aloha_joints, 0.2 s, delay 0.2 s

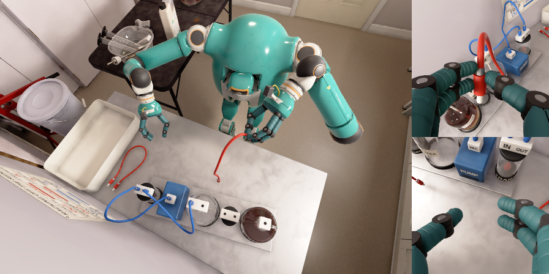R joints 60 67 -16 116 77 -89 114, 518 -238 276, 53 28 -80, 47 -88 0, 40, tips 0 -29 146, 12 28 147, -12 28 147. L joints 80 53 -9 127 64 -97 107, 481 128 462, 79 -42 -45, -59 -71 -38, 8, tips 0 13 145, 12 -11 146, -12 -13 147. Torso joints 470. Base. Camera 746 148 1006, -35 -24 -90, -37 92 -10
[1.388, 0.933, -0.153, 2.216, 1.122, -1.701, 1.863, 0.06, 0.000, 0.013, 0.145, 0.012, -0.011, 0.146, -0.012, -0.013, 0.147, 1.051, 1.177, -0.285, 2.019, 1.337, -1.550, 1.988, 0.32, 0.000, -0.029, 0.146, 0.012, 0.028, 0.147, -0.012, 0.028, 0.147, 0.470, 0.000, 0.000, 0.000]

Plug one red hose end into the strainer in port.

[1.633, 0.818, -0.166, 2.062, 1.156, -1.736, 2.035, 0.00, 0.000, -0.008, 0.135, 0.012, 0.004, 0.140, -0.012, 0.004, 0.140, 1.050, 1.177, -0.284, 2.019, 1.338, -1.550, 1.987, 0.32, 0.000, -0.029, 0.146, 0.012, 0.028, 0.147, -0.012, 0.028, 0.146, 0.470, 0.000, 0.000, 0.000]
